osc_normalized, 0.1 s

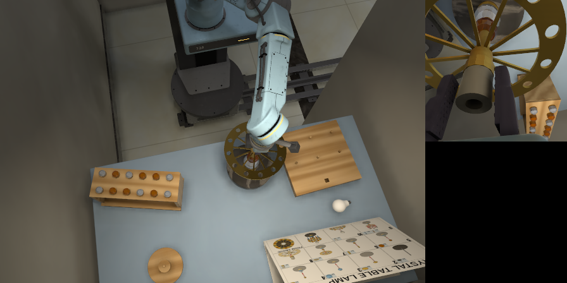R 710 34 1021, 0 -1 -100, 98 -22 0, 41. Base. Camera 996 -148 1947, -35 6 -94, 21 98 -2

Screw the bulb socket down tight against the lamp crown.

[0.000, 0.017, 0.001, 0.003, 0.005, 0.218, -0.14, 0.000, 0.000, 0.000]
